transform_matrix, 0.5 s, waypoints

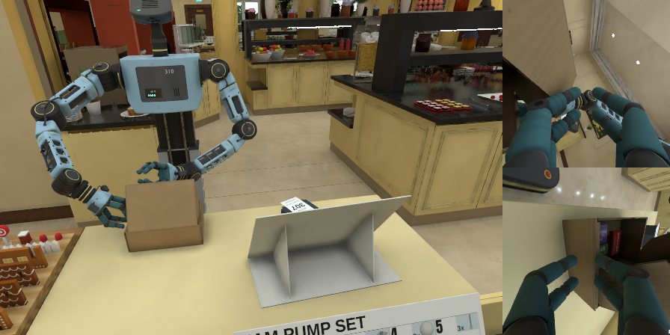R 507 -133 880, 2 69 -72, 1 72 70, 23, tips 18 -20 131, 19 20 131, -19 19 131, -19 -20 131. L 437 -61 1004, 66 -68 31, -43 0 90, 15, tips 19 16 131, 19 -15 131, -19 -16 131, -19 16 131. Base. Camera 1434 212 1491, -89 10 -44, 13 99 -3
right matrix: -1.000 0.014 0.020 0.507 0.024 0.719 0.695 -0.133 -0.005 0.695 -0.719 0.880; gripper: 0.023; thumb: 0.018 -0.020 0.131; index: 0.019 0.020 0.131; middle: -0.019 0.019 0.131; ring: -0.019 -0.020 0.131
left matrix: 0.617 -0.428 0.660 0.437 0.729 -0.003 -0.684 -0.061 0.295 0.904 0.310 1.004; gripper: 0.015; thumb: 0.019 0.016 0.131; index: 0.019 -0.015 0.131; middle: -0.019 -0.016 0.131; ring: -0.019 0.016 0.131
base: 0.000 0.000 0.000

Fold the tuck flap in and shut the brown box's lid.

right matrix: -1.000 0.016 0.015 0.507 0.022 0.730 0.683 -0.134 0.000 0.683 -0.730 0.871; gripper: 0.009; index: 0.019 0.009 0.128; middle: -0.019 0.010 0.129
left matrix: 0.616 -0.435 0.657 0.449 0.726 -0.011 -0.687 -0.061 0.306 0.900 0.309 0.990; gripper: 0.020; index: 0.019 -0.020 0.132; middle: -0.019 -0.015 0.131; ring: -0.019 0.015 0.130
